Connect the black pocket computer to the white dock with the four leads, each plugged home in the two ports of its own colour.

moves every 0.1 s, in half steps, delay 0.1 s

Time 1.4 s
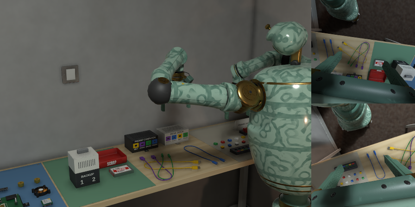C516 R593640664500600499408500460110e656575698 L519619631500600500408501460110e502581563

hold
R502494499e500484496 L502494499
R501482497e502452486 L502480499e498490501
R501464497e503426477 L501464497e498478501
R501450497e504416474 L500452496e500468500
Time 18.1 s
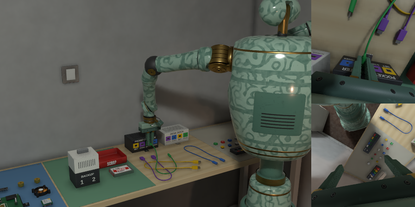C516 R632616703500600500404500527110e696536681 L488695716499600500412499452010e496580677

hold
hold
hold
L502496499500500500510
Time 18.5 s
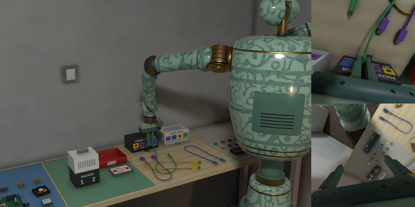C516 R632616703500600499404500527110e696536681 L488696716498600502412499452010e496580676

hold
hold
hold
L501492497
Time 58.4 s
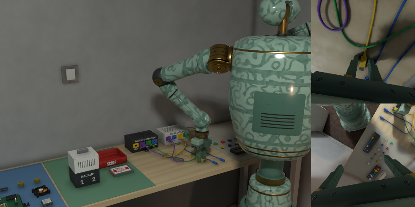C516 R632616703500600499404500527110e696536681 L553705682500600500571500570026e505596684

hold
L504492498
L506468495
L513434485500496500500
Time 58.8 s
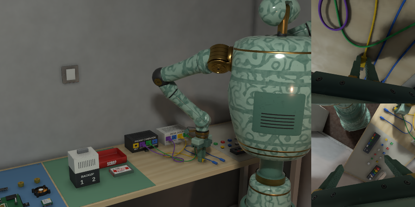C516 R632616703500600499404500527110e696536681 L553704681500600500571500570014e505595684

L525406473500490500500
L513398475499470498500
L476410487499440498500
L441438500497416499500
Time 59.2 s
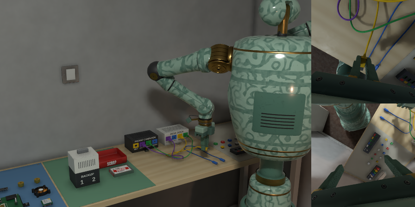C516 R632616703500600499404500527110e696536681 L556684677501600500559500581014e499587679

L417472516497406499500
L404494526499404498500
L401500529500404500500
L400502527500404500500
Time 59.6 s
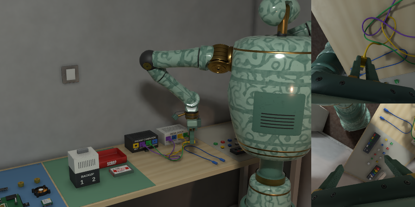C516 R632616703500600499404500527110e696536681 L538679681502600500495500600014e491572666

L400502527500406500500e489466457
L399502530500404500500e493478459
L401502529500404500500e496484471
L401502529500406500500
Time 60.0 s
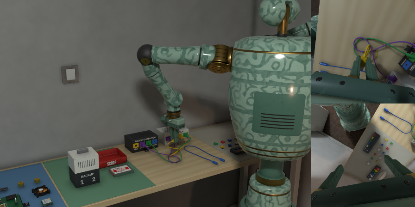C516 R632616703500600499404500527110e696536681 L517679687502600502431500572014e489565657

L399500530501406502500
L399502528501406502500
L399502528501406502500
L399510530501410502500
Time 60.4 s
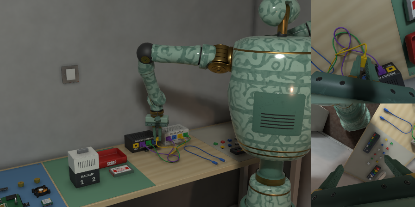C516 R632616703500600499404500527110e696536681 L495679693500600503401500510014e489562655

L402524531501414502500
L417542531500432500500
L446562527500462500500
L470564520501484502500
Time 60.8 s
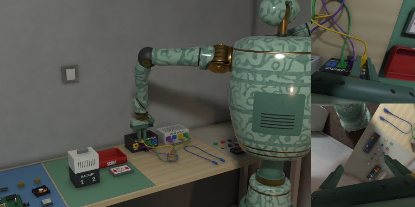C516 R632616703500600500404500527110e696536681 L476686700499600504410501456014e490568661

L485550511
L494530505
hold
hold
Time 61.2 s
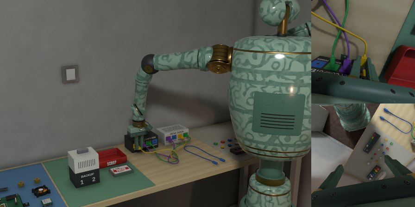C516 R632616703500600499404500527110e696536681 L474695702498600504412500452014e493577670

hold
L502500499
hold
hold
L502500499
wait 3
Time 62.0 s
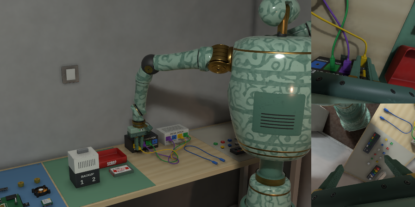C516 R632616703500600499404500527110e696536681 L474696702498600504412500452014e493578670

hold
L497498503
L496496506498500501500
L495498509
L493498510
L493498510
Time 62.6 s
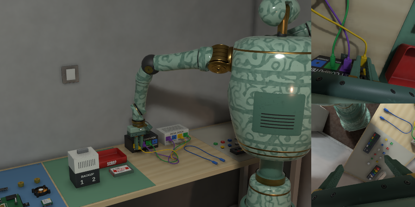C516 R632616703500600499404500527110e696536681 L473695703498600503412499452014e493578671

L493498510
L494498511
L493500514503500501500
L491500515
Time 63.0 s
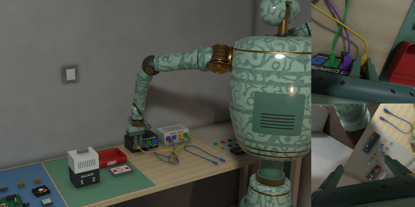C516 R632616703500600500404500527110e696536681 L472695705498600502412499452014e494579672

L492500517505500502500
L489500520506500504500
L488500521
hold
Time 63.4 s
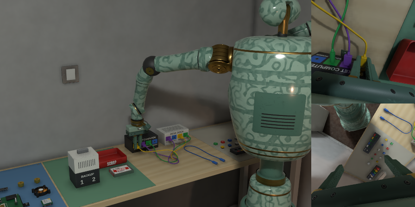C516 R632616703500600500404500527110e696536681 L471695706498600503412499453014e494580672

L491500515503498501500
L491498515500498500500
L493498514500500500500
L494500511
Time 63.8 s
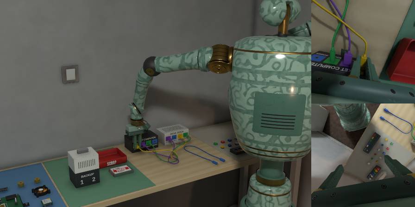C516 R632616703500600500404500527110e696536681 L471695707499600501412499453014e495581673

L496500506
L499500503
L502500499505500502500
L502500499
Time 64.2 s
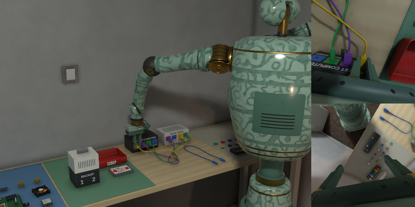C516 R632616703500600500404500527110e696536681 L471695707498600501412499453014e494580673

L502500499503500501500
hold
hold
L502498499500500500510
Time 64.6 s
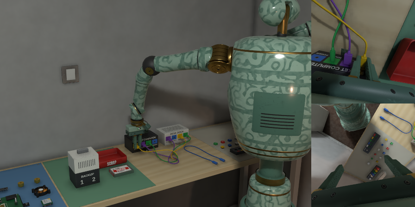C516 R632616703500600499404500527110e696536681 L471695707497600503412499452014e494580672

hold
hold
hold
L499496498
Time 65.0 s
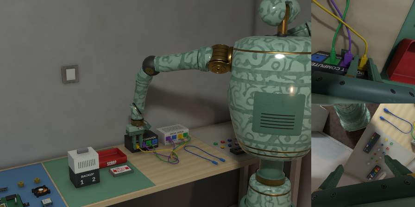C516 R632616703500600499404500527110e696536681 L471695707498600503412499452024e494579672

L500478496
L507458492500504500503
L537448475500518500500
L568452461500534500500
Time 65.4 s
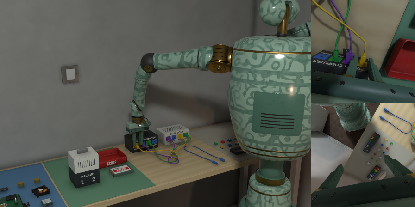C516 R632616703500600499404500527110e696536681 L473690705497600503411499454027e492576669

L581470457499560498500e483462448
L584490458499582498500
L583502460499592498500
L579506460499592498500
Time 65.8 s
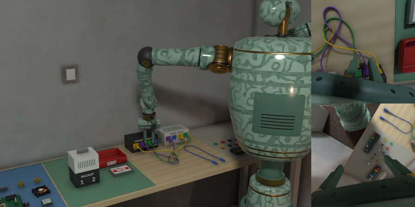C516 R632616703500600499404500527110e696537681 L489685696499600503400499501027e489567659

L579506460499592498500
L579506460500592500500
L577506461500590500500
L576506459498590501500
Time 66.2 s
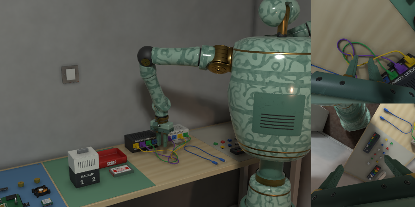C516 R632616703500600499404500527110e696537681 L506686688501600503423499564027e489566658

L577506461498592501500
L575506462500592500500
L575506462500592500500
L576504459500592500500
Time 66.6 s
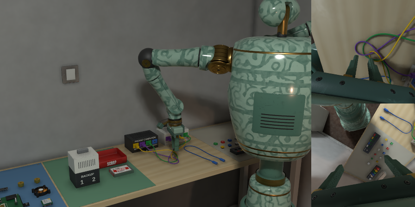C516 R632616703500600499404500527110e696537681 L520688681501600501472499596027e490569662

L575504462500590500500
L575506462501590502500
L577506461501590502500e521546546
L577506461501586502500
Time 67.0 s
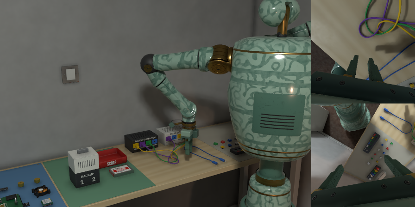C516 R632616703500600499404500527110e696537681 L536689673501600500539500592027e492577668

L574504464500570500500
L570506462500550500500
L555504471500526500500
L537502481500510500500
